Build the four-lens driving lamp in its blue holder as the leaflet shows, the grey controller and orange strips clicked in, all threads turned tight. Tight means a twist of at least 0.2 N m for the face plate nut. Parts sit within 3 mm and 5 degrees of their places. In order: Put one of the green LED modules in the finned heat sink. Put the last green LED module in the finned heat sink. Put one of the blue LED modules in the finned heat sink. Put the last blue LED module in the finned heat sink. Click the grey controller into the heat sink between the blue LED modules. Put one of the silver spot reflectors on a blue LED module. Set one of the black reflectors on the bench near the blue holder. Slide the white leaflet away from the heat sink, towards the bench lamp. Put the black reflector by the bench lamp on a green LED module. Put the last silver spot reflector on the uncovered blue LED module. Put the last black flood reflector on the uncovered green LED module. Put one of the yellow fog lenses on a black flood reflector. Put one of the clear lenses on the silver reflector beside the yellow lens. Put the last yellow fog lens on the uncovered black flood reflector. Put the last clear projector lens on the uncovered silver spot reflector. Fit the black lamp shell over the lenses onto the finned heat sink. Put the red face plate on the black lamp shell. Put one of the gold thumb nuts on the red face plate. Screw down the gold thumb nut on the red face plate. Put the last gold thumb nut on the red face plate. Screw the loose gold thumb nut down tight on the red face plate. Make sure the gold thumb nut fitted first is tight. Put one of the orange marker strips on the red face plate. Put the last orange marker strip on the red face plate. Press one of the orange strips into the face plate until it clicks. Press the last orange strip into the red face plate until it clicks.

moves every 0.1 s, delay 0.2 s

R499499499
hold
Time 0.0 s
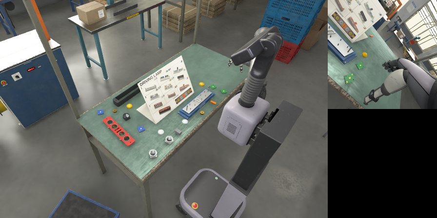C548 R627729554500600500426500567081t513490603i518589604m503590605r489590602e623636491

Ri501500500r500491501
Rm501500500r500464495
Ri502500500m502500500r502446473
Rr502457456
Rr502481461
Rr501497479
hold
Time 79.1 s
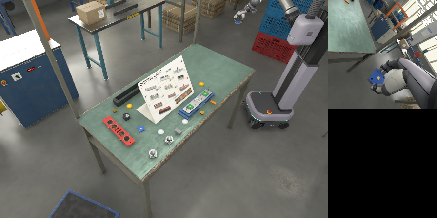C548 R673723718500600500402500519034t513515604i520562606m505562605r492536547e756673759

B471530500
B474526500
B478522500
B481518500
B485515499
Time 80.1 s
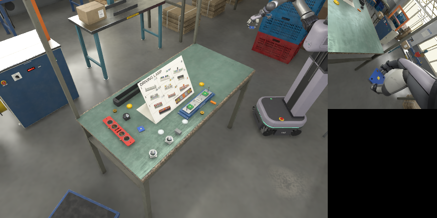C548 R695723696500600500402500519034t513515604i520562606m505562605r492536547e780673736

B504512494
B505517491
B507522488
B509527485
B510532483
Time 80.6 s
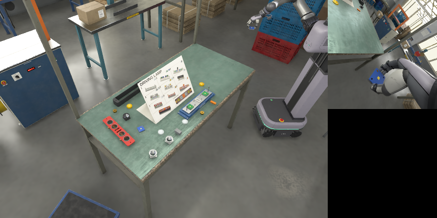C548 R694723694500600500402500521034t513515604i520562606m505562605r492536547e780673732

B512537481
B513541478
B515546475
B516550474
B518554472
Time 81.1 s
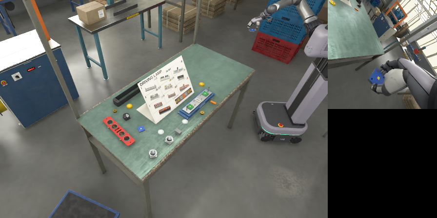C548 R692723684500600500404500528034t513515604i520562606m505562605r492536547e781673717

B519557470
B520560468
B521562466
B523565465
B524568464
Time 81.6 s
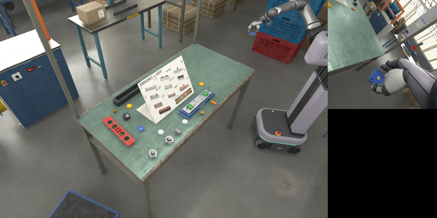C548 R688723669500600500408500538034t513515604i520562606m505562605r492536547e779673692

B524570463
Rt500525494 B524571461
B525572461
B525573461
Rt503526493 B525574461
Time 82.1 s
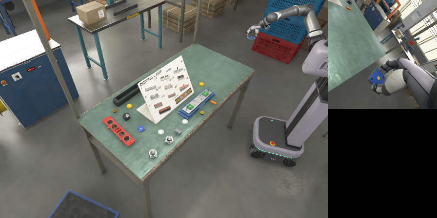C548 R680723651500600500414500551034t512515605i520562606m505562605r492536547e774673663

B525574461
B525573461
B525572461
B524571462
B524569463
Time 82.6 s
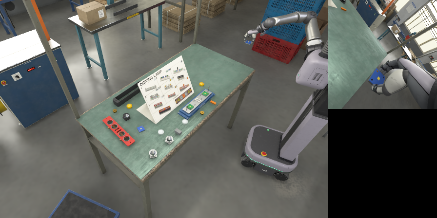C548 R669723633500600500422500562034t511515605i520561606m506562605r492536547e764673631

B523567464
B522565465
B521563466
B520560468
Rt505526493i498488497 B519557470
